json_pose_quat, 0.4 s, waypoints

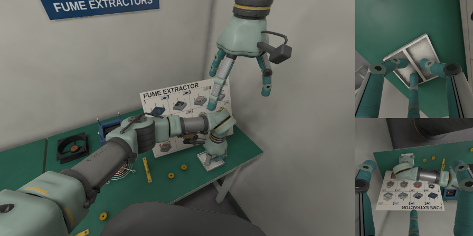R 449 -58 433, 0 0 -100, 0 100 0, 142, tips 0 -82 147, 71 41 147, -71 41 147. L 513 -74 17, 0 0 -100, 82 57 0, 26, tips 0 21 146, 18 -11 146, -18 -11 146. Base. Head 9 44. Camera 108 12 649, 71 12 -70, 16 -99 0
{"right": {"position": [0.449, -0.058, 0.433], "rotation": [0.001, -0.002, -1.000, -0.001], "gripper": 0.142, "thumb": [0.000, -0.082, 0.147], "index": [0.071, 0.041, 0.147], "middle": [-0.071, 0.041, 0.147]}, "left": {"position": [0.513, -0.074, 0.017], "rotation": [0.001, 0.464, 0.886, 0.000], "gripper": 0.026, "thumb": [0.000, 0.021, 0.146], "index": [0.018, -0.011, 0.146], "middle": [-0.018, -0.011, 0.146]}, "base": [0.000, 0.000, 0.000], "head": [0.164, 0.769]}

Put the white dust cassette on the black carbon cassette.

{"right": {"position": [0.449, -0.058, 0.432]}, "left": {"position": [0.512, -0.072, 0.017], "rotation": [0.002, 0.462, 0.887, -0.002], "gripper": 0.027, "index": [0.018, -0.011, 0.147], "middle": [-0.019, -0.011, 0.147]}}
